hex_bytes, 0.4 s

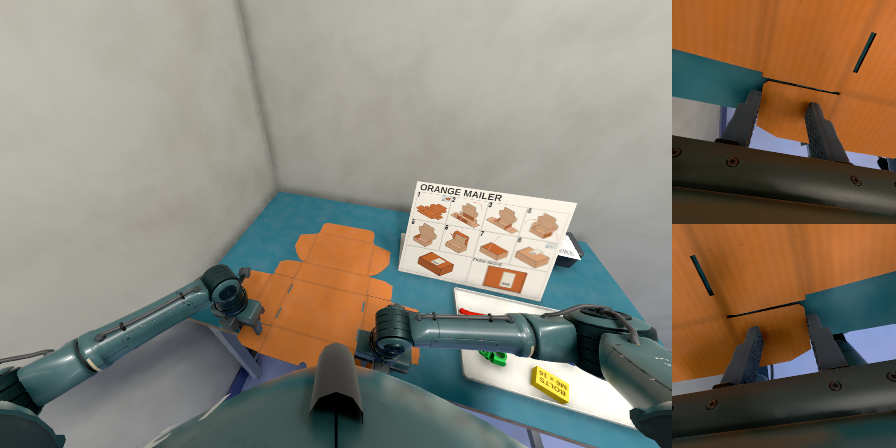R 96 615 174, -3 100 1, 96 3 -27, 46. L -236 615 265, 3 100 -1, 97 -3 -26, 46. Base. Head 0 42. Camera 630, 0 67 74, 100 0 0

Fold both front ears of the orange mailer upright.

7FD7AC6EF6E47F87E897E8078536F49297F5807967800800800800800
